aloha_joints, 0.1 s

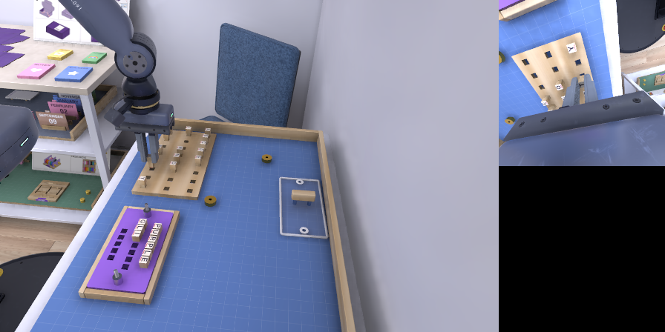R joints -15 43 102 0 35 -74, 442 105 61, -1 -1 -100, -100 0 1, 12. Torso joints 538. Base. Camera 689 -509 518, -4 80 -60, 100 8 5
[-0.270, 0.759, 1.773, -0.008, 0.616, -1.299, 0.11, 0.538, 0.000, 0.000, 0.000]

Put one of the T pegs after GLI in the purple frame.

[-0.230, 0.681, 1.770, -0.007, 0.697, -1.339, 0.00, 0.538, 0.000, 0.000, 0.000]
